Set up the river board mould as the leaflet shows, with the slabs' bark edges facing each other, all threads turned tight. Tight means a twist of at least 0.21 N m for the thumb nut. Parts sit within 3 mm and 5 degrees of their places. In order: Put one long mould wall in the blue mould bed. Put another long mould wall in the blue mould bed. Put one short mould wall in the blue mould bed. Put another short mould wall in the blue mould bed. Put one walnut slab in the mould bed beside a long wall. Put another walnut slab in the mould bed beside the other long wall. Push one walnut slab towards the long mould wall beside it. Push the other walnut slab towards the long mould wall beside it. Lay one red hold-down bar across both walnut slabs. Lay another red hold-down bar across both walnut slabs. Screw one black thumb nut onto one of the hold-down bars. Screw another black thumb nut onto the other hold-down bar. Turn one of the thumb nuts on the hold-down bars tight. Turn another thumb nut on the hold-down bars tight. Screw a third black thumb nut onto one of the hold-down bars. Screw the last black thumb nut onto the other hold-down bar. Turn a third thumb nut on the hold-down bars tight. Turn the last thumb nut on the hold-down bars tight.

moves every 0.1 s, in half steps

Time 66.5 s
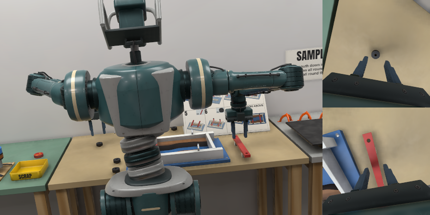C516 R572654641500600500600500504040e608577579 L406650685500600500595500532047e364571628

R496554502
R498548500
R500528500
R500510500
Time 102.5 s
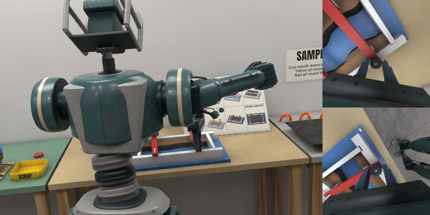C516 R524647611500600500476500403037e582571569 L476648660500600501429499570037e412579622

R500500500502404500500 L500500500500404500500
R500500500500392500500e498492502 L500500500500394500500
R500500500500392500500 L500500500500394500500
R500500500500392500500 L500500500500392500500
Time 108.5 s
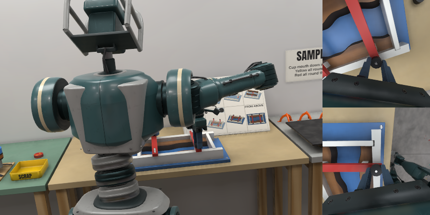C516 R524647611500600501527501404029e582571569 L476648660500600501416500555029e413579622

L498498500500554500500
hold
hold
hold
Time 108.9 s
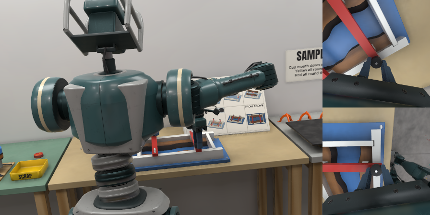C516 R524647611500600501527501404029e582571569 L476648660500600501426500567029e413579622

R498498500500504502518 L496498498500506500518
hold
hold
L500500500
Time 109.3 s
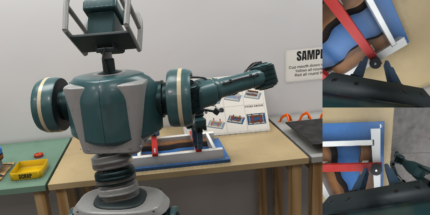C516 R524647611499600501526501403047e582571568 L475647660500600501427499568047e412579622

hold
hold
L498486496500496500500
L489458493500486500500
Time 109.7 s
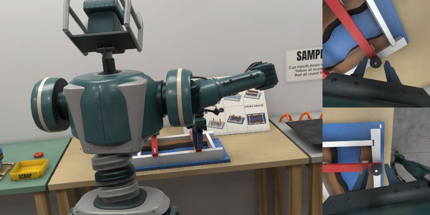C516 R524647611499600501525501403047e582571568 L475646660500600501426499567047e412578622

L470448487500464500500
L445464476500434500500
R494486499500494498500e495486507 L430482468498416502500
R486460500500484498500 L424488467498410502500
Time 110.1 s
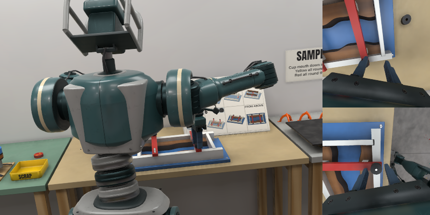C516 R523645611500600501528501404047e582570569 L463638655499600501403499524047e399573623

R469452498500464500500 L425490467498408500500e416480492
R447470494500436500500 L425492467500408500500e420476487
R433490492500416500500 L425492467498408502500
R427498493498410500500 L425494467498408500500
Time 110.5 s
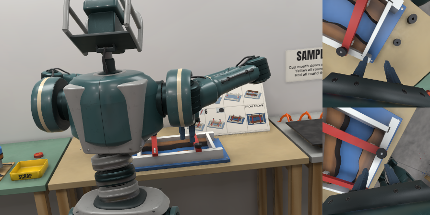C516 R512640610500600501570501429047e577566575 L448637648499600500409500459047e382568621

R427500493498412500500 L425492467498408500500
R427500493500412500500e450494556 L427492466498410502500
R429500492500410502500e448492553 L427490466498408502500
R429500494500410502500 L425492467500408502500
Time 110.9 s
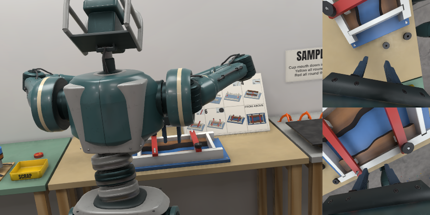C516 R497640608500600500599500486047e567565587 L432635641500600500454500411047e366566615

R429500494500412502500 L426492469500408500500
R427500493500410500500 L425492467500408500500
R427500493500410500500 L427492466498410502500
R429500492500412502500e434496538 L427492466498410502500
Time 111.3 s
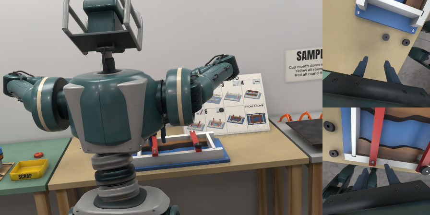C516 R481640607500600499587500549047e554566597 L416633634500600500518500402047e351566605

R429500494500412502500 L428492468500410500500
R429500492500410500500 L425492467500408500500e442498434
R427500493500410500500 L425492467498408502500
R429500494500412502500 L428490468498410502500
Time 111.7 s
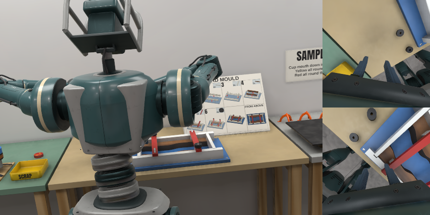C516 R466640605501600500538500592047e540566604 L401631626500600500576500435047e338566591

R429500494500412502500 L428492468498410502500
R429500492500410502500 L428492468500408502500
R427498493500410502500 L434492470500418502500
R427500493500408502500e431502510 L447494476500436500500
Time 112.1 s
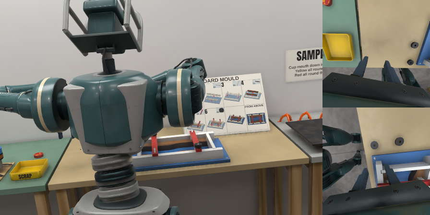C516 R453640604500600500482500598047e525568608 L387630621500600500599500485047e328570575

R431510492500410500500 L468496486500460500500
R433524494500414500500 L487498493498482500500
R447540496500434502500
R471554497500462502500
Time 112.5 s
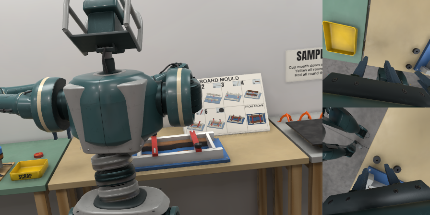C516 R438646603500600499428501569047e511571609 L383629619500600500600500504047e326571570

R490548499502484502500
R498522500
R498504500500500500500
R500500500
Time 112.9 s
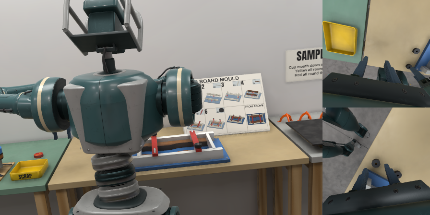C516 R437650603500600500425500566047e509575609 L383629619500600500600500503047e326571570

hold
R502510500
R504528500
R504542502
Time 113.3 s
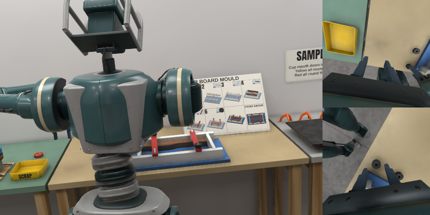C516 R438654603500600500425500567047e509576609 L383629619500600500600500503047e326571570

R504550502
R502548502
R502540502
R500528500
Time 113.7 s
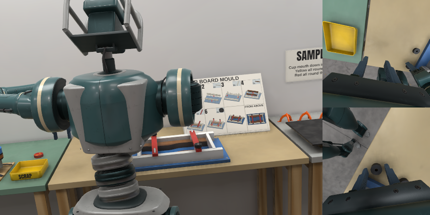C516 R438664603500600499425501567047e508582608 L383629619500600500600500503047e326571570

R500512500
hold
hold
hold
R500500500502500500460
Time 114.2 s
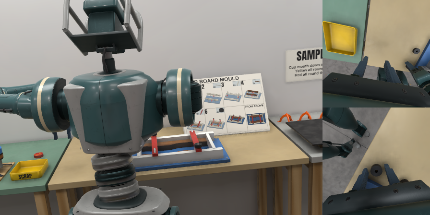C516 R438664603500600500425500567047e508583608 L383629619500600500600500503047e326571570

R500500500502500500460
R500500500500500500460
R500500500500500500465
hold
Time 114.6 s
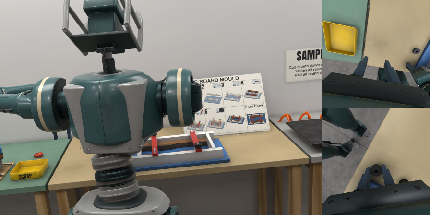C516 R438664603500600500425500567031e508583608 L383629619500600500600500503047e326571570

hold
R500486500
R500458500
R500434502
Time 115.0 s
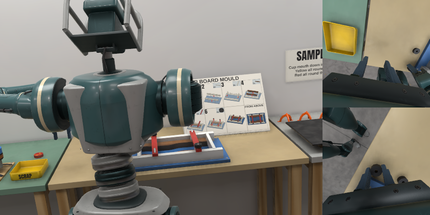C516 R438659603500600501425500567031e508580609 L383629619500600500600500503047e326571570

R500418500498500500500
R509416507498498500500
R526418519500494500500
R553438538500488500500 L516508502500504500500
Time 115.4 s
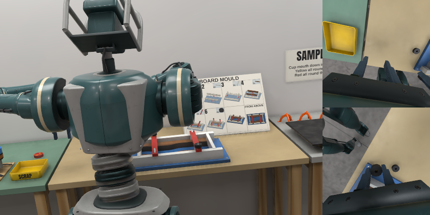C516 R442642606500600501423499564031e513571609 L383629619500600500600500503047e326571570

R579464557500484500500 L543518509500512500500
R597488567498480500500 L574530515500520502500
R601498572500478498500 L601540520500528502500e553482604
R601502572500478498500 L615548520500532500500e570486614
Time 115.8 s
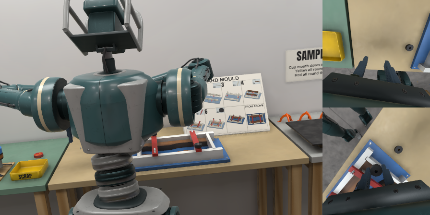C516 R462639620500600500415500552031e531568607 L401636622499600499599501487047e333569585

R601502572500480500500 L617550522500532498500e586496613
R603502572500480500500 L619550522502532498500e595506603
R601500570500478500500 L617546522502532500500
R599498569502478500500 L605542520500528500500
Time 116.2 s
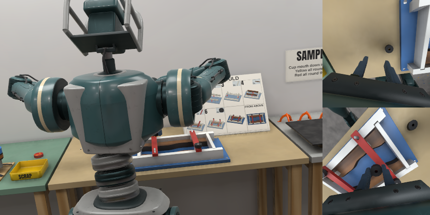C516 R484639635500600500408500539031e547569601 L426647627499600500593501464047e353569607

R599500569502478500500e542498479 L585534516500522498500
R599500571500478498500 L554522510502516498500
R599498571500478500500 L523508505
R601500570502478500500
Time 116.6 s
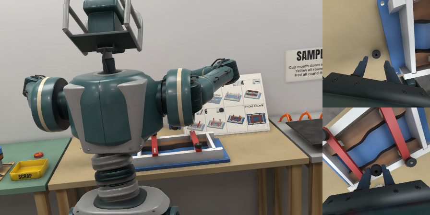C516 R505639650499600499403500524031e555570597 L435651628500600500589500455047e365572615

R599500569502478500500
R584504558500482498500
R564512545500486498500
R535514526
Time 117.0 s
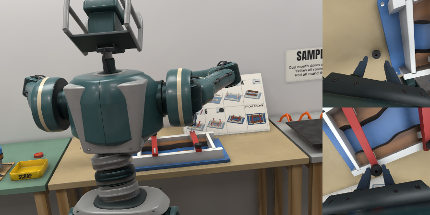C516 R521640661500600499401500512031e556572597 L435651628500600500589500455047e365572615

R515508510502496500500
hold
hold
hold
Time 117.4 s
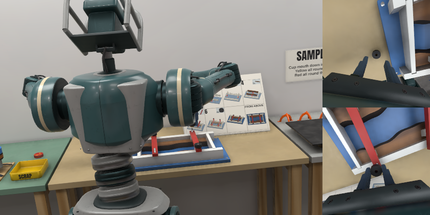C516 R522641662500600500401500511031e556573597 L435650628500600500589500455047e365572615

L500520502
L500538502
L500550502
L502550502
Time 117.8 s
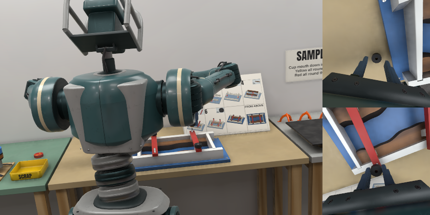C516 R522641662500600500401500511031e556573597 L435658629500600500590500455047e366576615

L502546500
L502536500
L500520500
hold
